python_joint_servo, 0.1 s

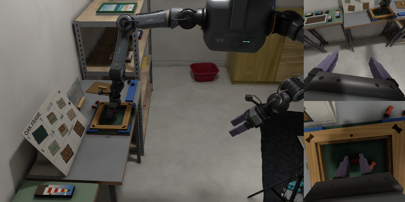R joints 17 88 -79 86 -24 -16 -15, 209 -687 23, 6 -30 -95, -97 -22 1, 31. L joints 77 40 -92 96 -38 13 -136, 522 17 271, 6 -74 -67, -97 11 -22, 94. Torso joints 607. Base. Camera 1530 -115 1061, -81 -19 -56, -21 98 -2
right.servo_j([0.303, 1.537, -1.384, 1.509, -0.417, -0.280, -0.256])
right.gripper.move(0.031)
left.servo_j([1.338, 0.693, -1.610, 1.673, -0.672, 0.235, -2.374])
left.gripper.move(0.094)
torso.move(0.607)
base.move(0.000, 0.000, 0.000)

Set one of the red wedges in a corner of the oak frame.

right.servo_j([0.303, 1.538, -1.384, 1.510, -0.417, -0.279, -0.255])
right.gripper.move(0.000)
